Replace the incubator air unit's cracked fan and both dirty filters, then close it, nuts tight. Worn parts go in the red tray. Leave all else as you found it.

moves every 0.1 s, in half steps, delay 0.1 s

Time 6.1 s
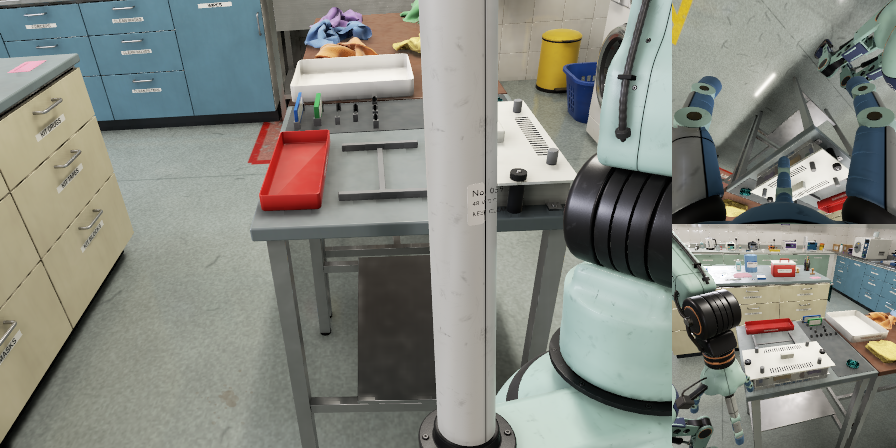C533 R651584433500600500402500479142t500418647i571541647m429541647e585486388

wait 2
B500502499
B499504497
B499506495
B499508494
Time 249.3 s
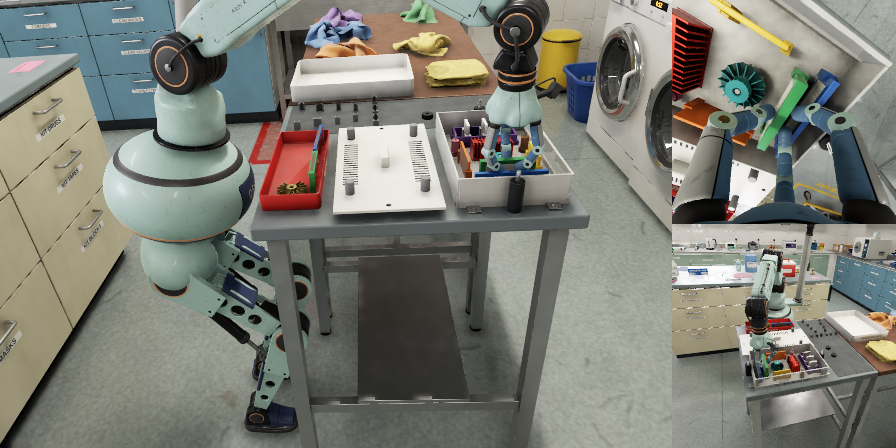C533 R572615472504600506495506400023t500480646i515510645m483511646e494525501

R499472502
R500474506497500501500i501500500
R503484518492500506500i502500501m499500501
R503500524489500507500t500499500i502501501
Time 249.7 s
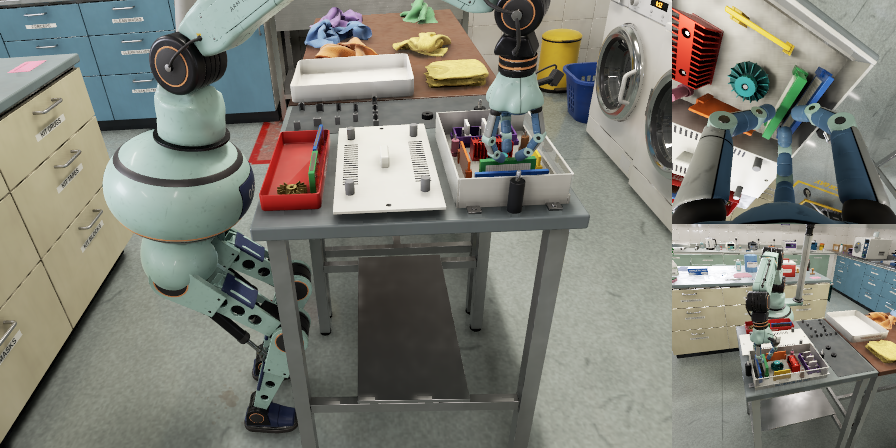C533 R572609473503600503495504400023t500480646i516510645m483511646e494523503

R503514518i502501501
R500518506497500501500
R498520499
R500522500m499499500
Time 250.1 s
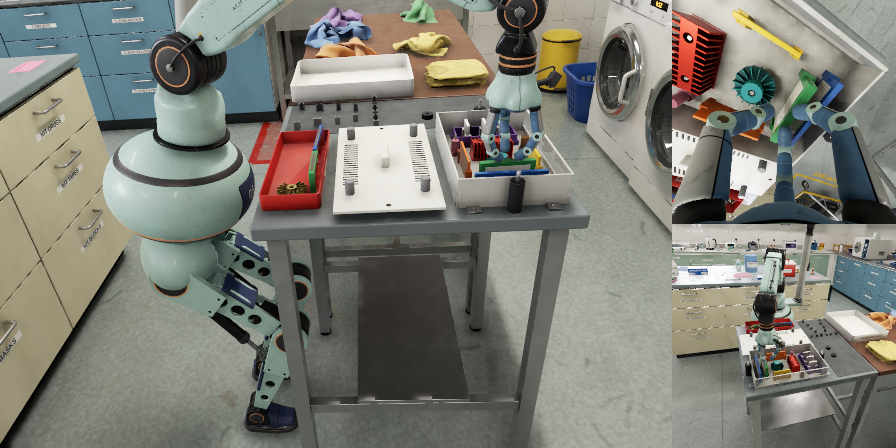C533 R572613476501600500495500400025t500479646i517510646m484511646e495523505

hold
Ri501501501
Rm497499501
Ri502501501
hold
Rm497499501
Rm496499501
Ri503501502m496499502
hold
Rm496499502
Rm495499502
R497496501
R495482503502496501500t500494500i510505501m489503501
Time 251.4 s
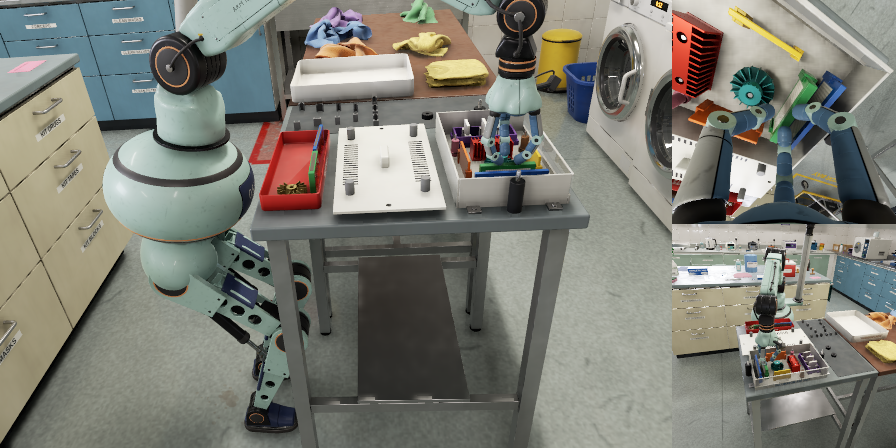C533 R573613476501600500495500400025t500479646i517510647m483510647e495523505

R480466510502480501500t500490500i511506500m488506500
R457462522500462500500i507504499m494506499
R427470537500438500500m498503499
R404484548500418500500
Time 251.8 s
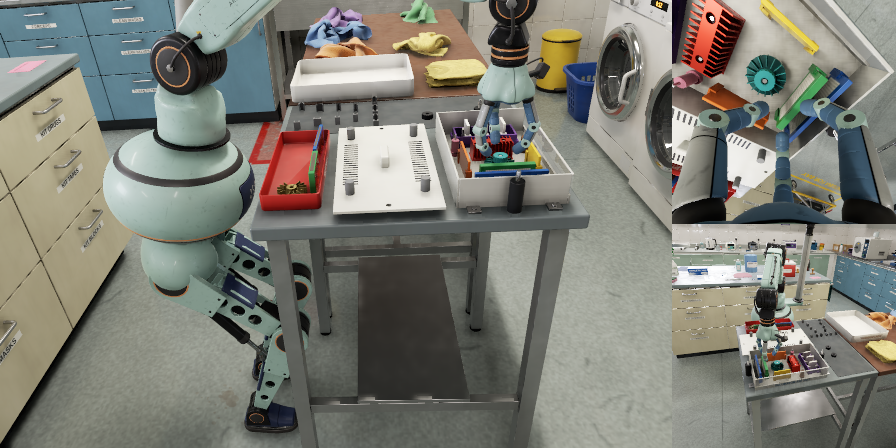C533 R563606480501600500524500403046t500469646i527515647m472515647e487512509

R392492553500408500500m501500500
R391498556499404502500
R391500556501402503500
R391500556501404503500
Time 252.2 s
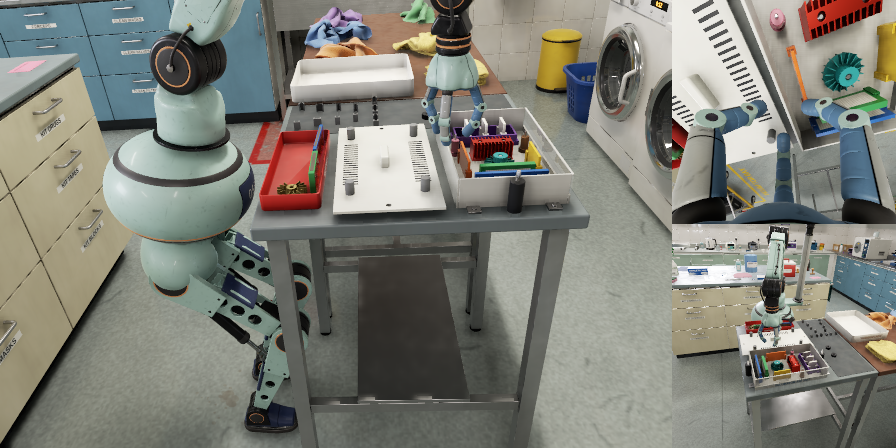C533 R542605490501600500576499435046t500469646i527515647m473515647e470496517

R399506551499412502500
R417514542499426502500
R447522527501452503500
R475524513501478503500
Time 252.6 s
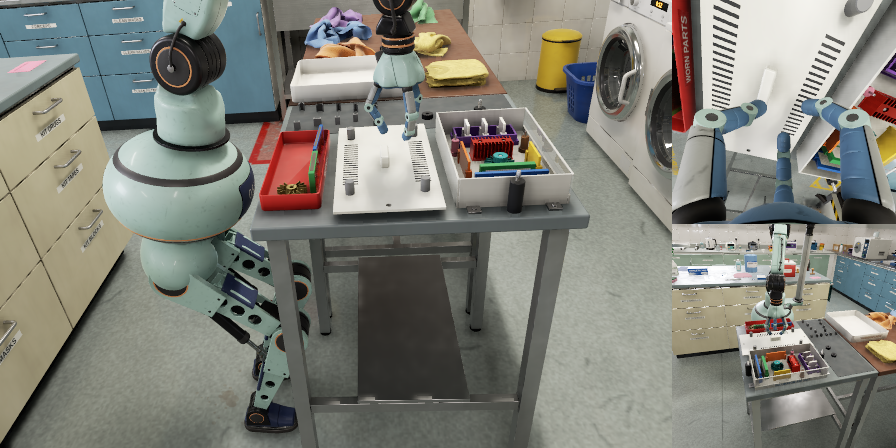C533 R521608500501600500600499493046t500469646i527515647m473515647e458489522

R492514504501492503500
hold
R500500500
hold
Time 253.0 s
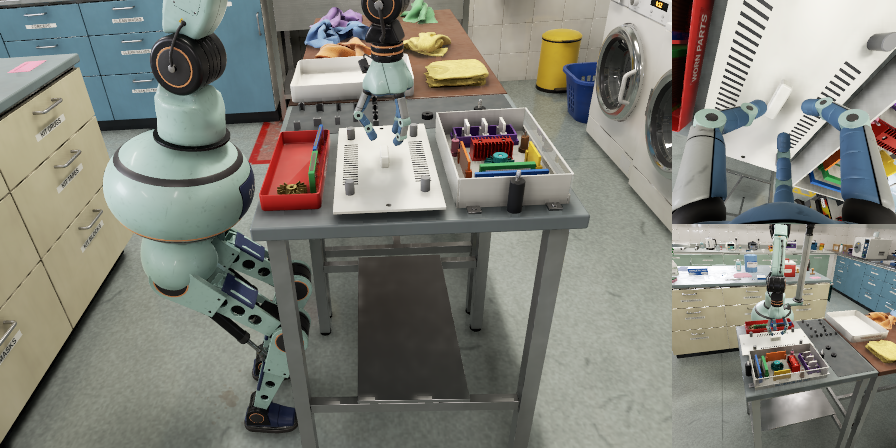C533 R520610501500600500600500496046t500469646i527515647m473515647e459490522

hold
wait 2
R500508500
R501518498499500497500
R501526498
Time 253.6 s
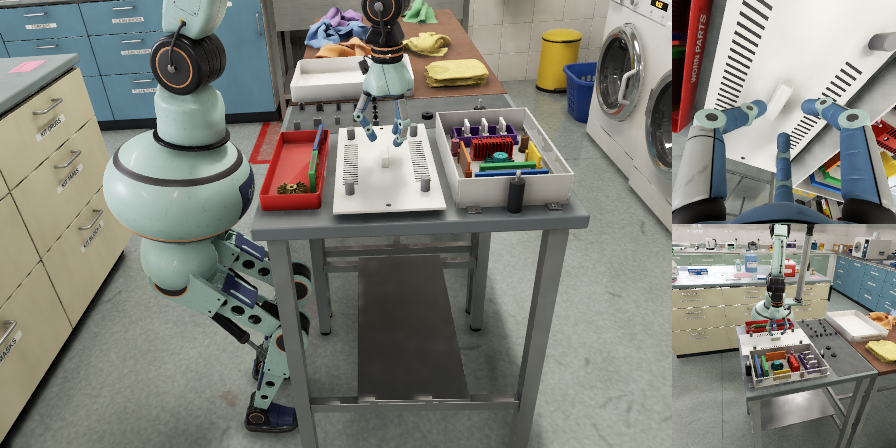C533 R520613501501600500600499496046t500469646i527515647m473515647e460490521

R500530500
R500530500
R500528500t500504501i495498500m505498500
R500524500
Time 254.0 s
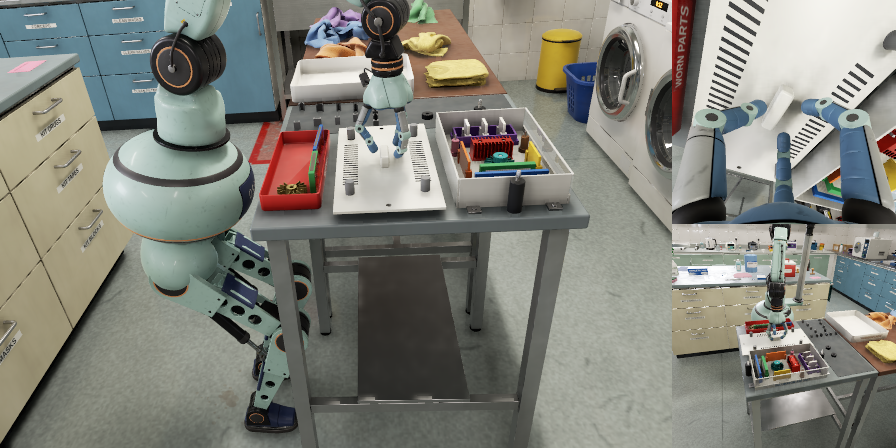C533 R520619501501600500600499496042t500471647i525515647m475515647e464492520

R500518500t500504500i495498500m505497500
R500512500t500506500i496497500m505497500
R500504500t500506500i496497500m505497500
Rt500501500i496497500m505497500
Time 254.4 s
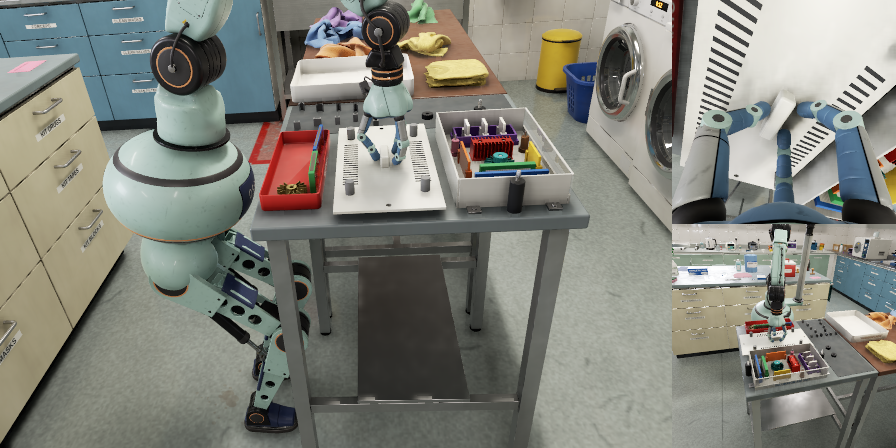C533 R520621501501600500600499496032t500475647i521512647m480512647e465493520

Ri495497500m505497500
Ri495497500m505497500
Rt500499500i495497500m505497500
Ri495497500m505497500
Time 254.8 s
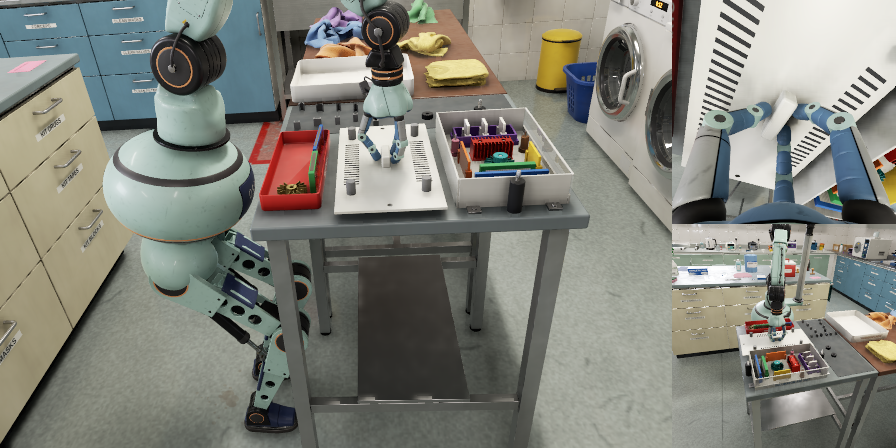C533 R520621501501600500600499496024t500475647i516509647m485509647e465493520

Ri495497500m505497500
Ri495497500m506497500
Ri495497499m506496499
Ri499500500m506496499
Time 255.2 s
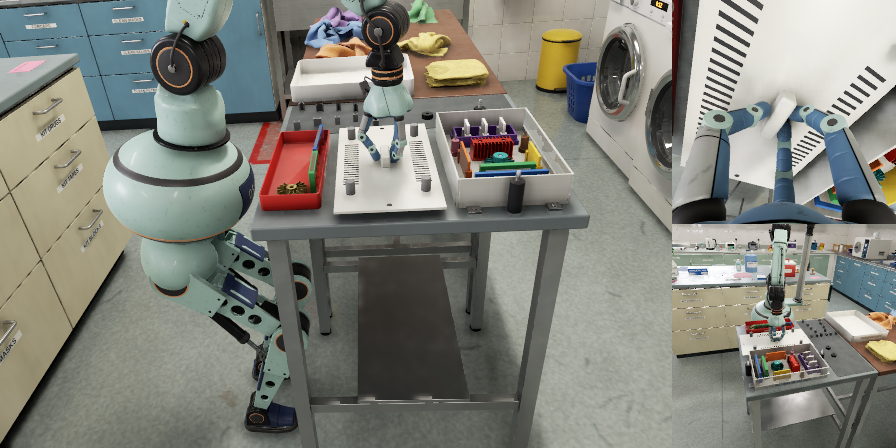C533 R520621501501600500600499496017t500474647i511506647m490506648e465493520

Rt500502499i498499499
Rt500511496i488493493m512492492
Rt500519492i478487485m521487483
Rt500525487i473484478m527483475
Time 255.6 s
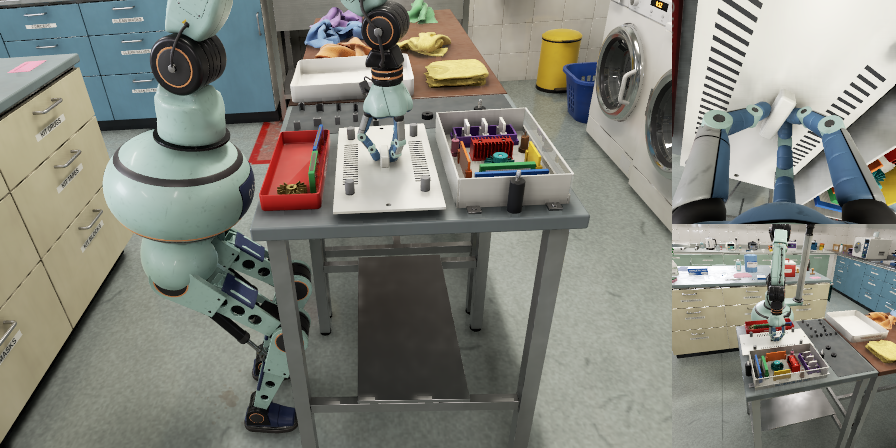C533 R520621501501600500600499496010t500476646i506504645m495504646e465493520

Rt500524488m525484478
Rt500524488
Rm525484478
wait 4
R500496500
hold
hold
hold
R500488500
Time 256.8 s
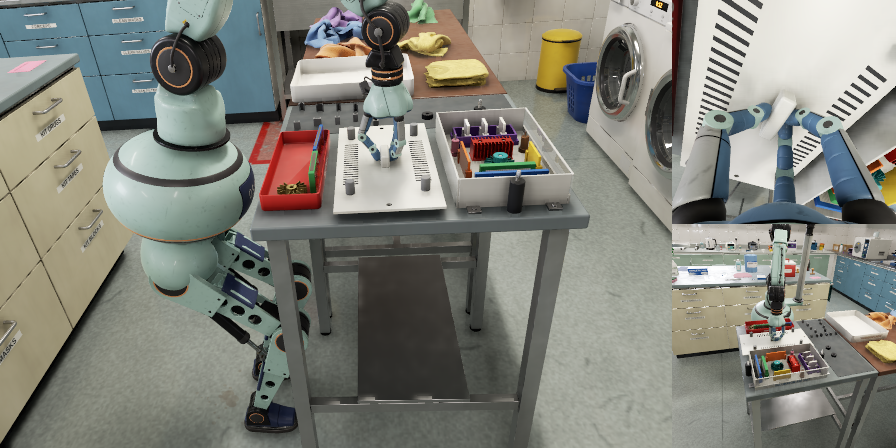C533 R520621501501600500600499496009t500476646i506504645m495505646e465493520

R500474500
R500456500
R500438500
R500426500
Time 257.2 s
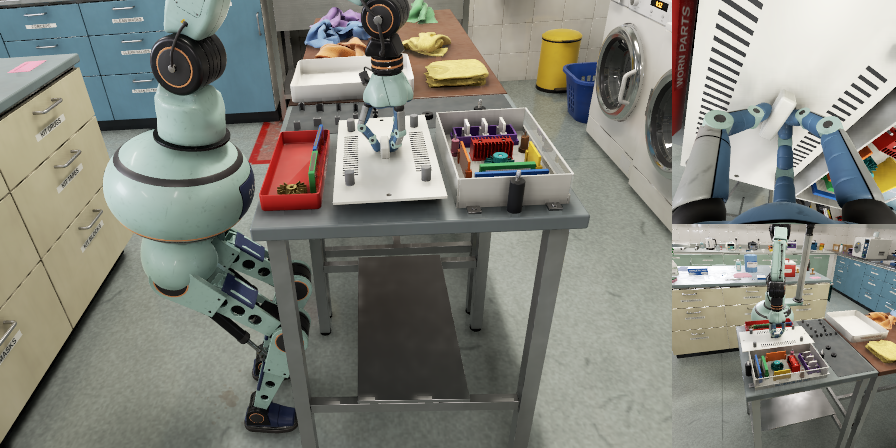C533 R520610501502600500600498496009t500476646i506504645m495504646e460490521

R504428499
R522446499
R543468497
R571486496
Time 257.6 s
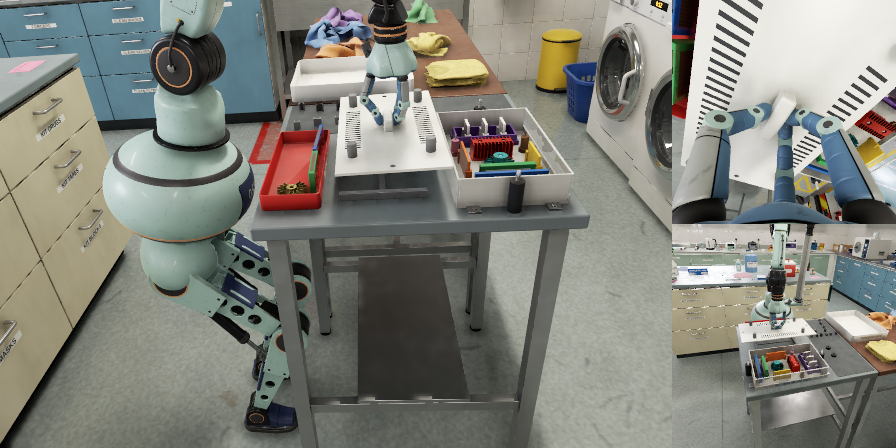C533 R527600500501600500600499496009t500476646i506504645m495504646e456489523

R595496494
R608502494
R616502494
R618502493
